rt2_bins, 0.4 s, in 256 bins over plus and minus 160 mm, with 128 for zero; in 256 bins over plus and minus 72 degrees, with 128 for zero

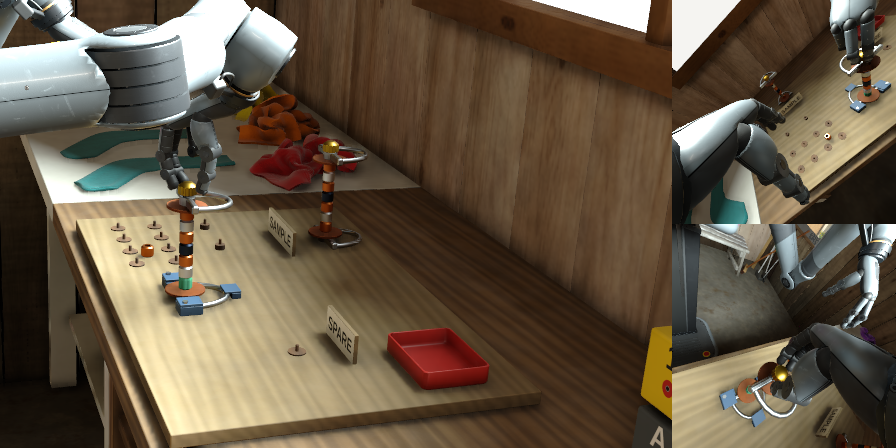R 520 49 194, 0 -1 -100, -54 84 -1, 27, tips 17 25 123, 25 68 125, 6 68 124, -14 43 56. L 442 300 240, -1 0 -100, -99 16 1, 96, tips 17 13 122, 29 -106 123, 6 -107 125, -18 -107 121. Base. Camera 116 -1359 630, 39 87 -32, 92 -39 7

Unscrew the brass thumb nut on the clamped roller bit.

0 127 128 128 128 128 54 181 128 128 128 128 128 128 128 128 128 128 128 128 128 128 128 128 128 128 0 128 128 128 128 128 128 128 128 128 128 128 128 128 128 128
